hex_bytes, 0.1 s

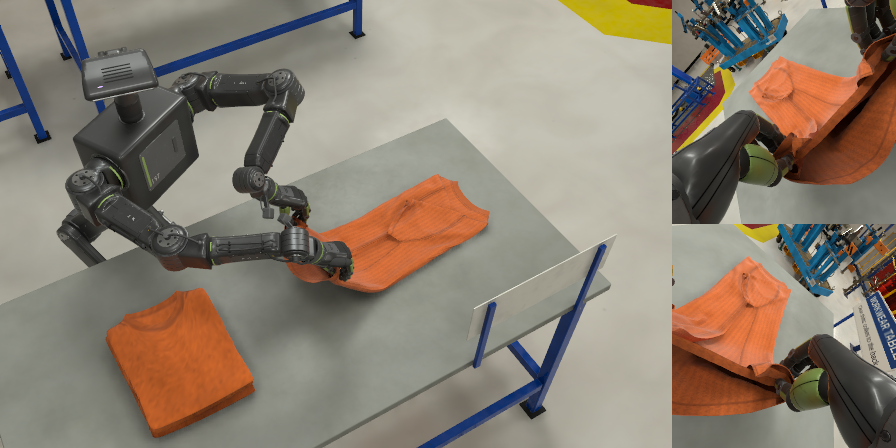R -23 1549 1140, 1 100 1, 88 -1 47, 0, tips 17 45 121, 22 59 126, 4 57 124, -12 54 122, -28 55 109. L -129 1553 1303, 0 100 0, -94 0 -33, 0, tips 17 -45 122, 21 -60 126, 4 -58 124, -13 -54 122, -28 -56 109. Base. Camera 1721, -1 77 64, 100 1 0

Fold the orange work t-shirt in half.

80680E806800800800FFF8008008008008008008008008008008008008008008007FD7EF805800800800FFF8008008008008008008008008008008008008008008008818F6801
